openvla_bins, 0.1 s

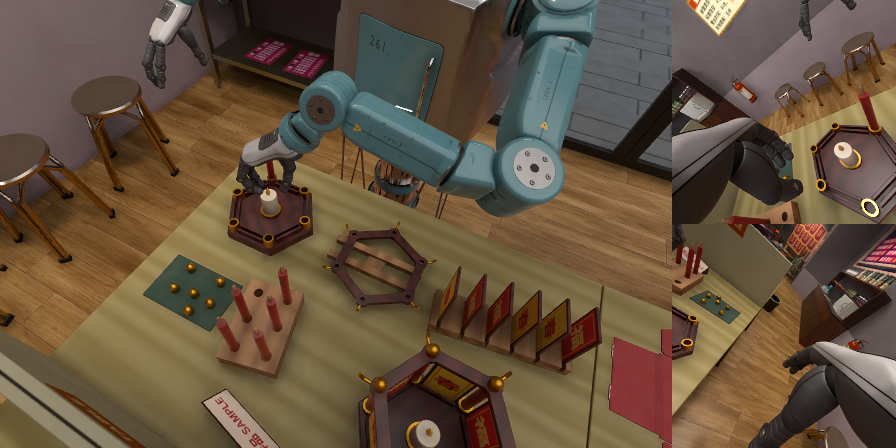R -345 -342 826, -3 60 80, -66 59 -47, 96, tips 15 -12 123, 24 105 124, 6 106 125. L -118 -69 675, -3 60 80, 100 4 0, 28, tips 15 -25 125, 24 -68 125, 7 -68 125. Base. Camera 1500, 3 -60 -80

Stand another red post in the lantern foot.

128 128 128 128 128 128 255 128 128 128 128 128 128 128 128 128 132 144 118 128 132 133 74 128 128 128 128 128 128 128 128 128 128 128 128
